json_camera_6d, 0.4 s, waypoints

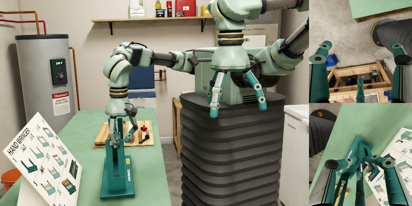R -116 124 970, 1 97 23, -99 3 -10, 27, tips 0 -19 145, 20 10 146, -20 10 146. L 187 6 720, 3 97 23, -37 -20 91, 142, tips 0 82 147, 71 -41 147, -71 -41 147. Base. Camera 539, -3 -97 -22
{"right": {"position": [-0.116, 0.124, 0.970], "rotation": [0.109, 0.229, -0.967, -0.994, 0.033, -0.104], "gripper": 0.027, "thumb": [0.000, -0.019, 0.145], "index": [0.020, 0.010, 0.146], "middle": [-0.020, 0.010, 0.146]}, "left": {"position": [0.187, 0.006, 0.720], "rotation": [-0.927, 0.115, -0.358, -0.375, -0.197, 0.906], "gripper": 0.142, "thumb": [0.000, 0.082, 0.147], "index": [0.071, -0.041, 0.147], "middle": [-0.071, -0.041, 0.147]}, "base": [0.000, 0.000, 0.000]}

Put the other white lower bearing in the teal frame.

{"right": {"position": [-0.113, 0.178, 0.983], "rotation": [0.109, 0.226, -0.968, -0.886, -0.420, -0.198], "gripper": 0.012, "thumb": [0.000, -0.019, 0.145], "index": [0.015, 0.009, 0.144], "middle": [-0.015, 0.009, 0.144]}, "left": {"position": [0.187, 0.006, 0.720], "rotation": [-0.927, 0.114, -0.358, -0.375, -0.196, 0.906], "gripper": 0.142, "thumb": [0.000, 0.082, 0.147], "index": [0.071, -0.041, 0.147], "middle": [-0.071, -0.041, 0.147]}, "base": [0.000, 0.000, 0.000]}
